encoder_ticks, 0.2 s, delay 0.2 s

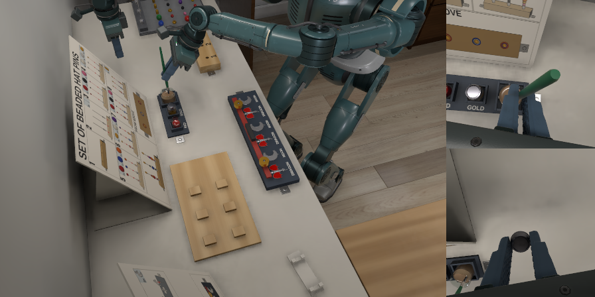R joints 110 46 -106 60 -77 95 -143, 564 -390 118, 1 0 -100, -41 -91 0, 24. L joints 101 -11 -95 67 -103 62 -131, 528 -212 102, 48 -34 -81, -58 -81 0, 7. Torso joints 248. Base. Camera 1025 535 843, -43 -45 -78, -70 72 -3
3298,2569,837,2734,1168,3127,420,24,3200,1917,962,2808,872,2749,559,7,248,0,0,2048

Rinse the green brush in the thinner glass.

3298,2570,837,2734,1168,3127,421,17,3195,1929,962,2798,877,2741,536,0,248,0,0,2048
